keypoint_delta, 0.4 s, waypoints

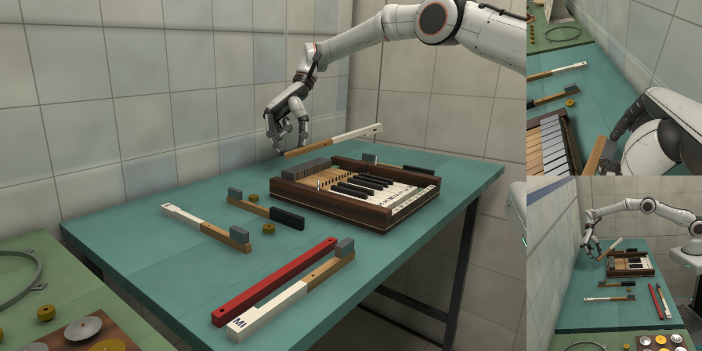R 75 257 1034, 20 85 -48, -98 20 -4, 20, tips 22 38 176, 21 95 178, 9 64 89, -15 61 79, -31 59 72. Base. Camera 350, 0 31 95, 100 1 0

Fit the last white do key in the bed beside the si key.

R522472511478520530508514540t501509498i501491498m500500500r500501500l501500500 B500500500
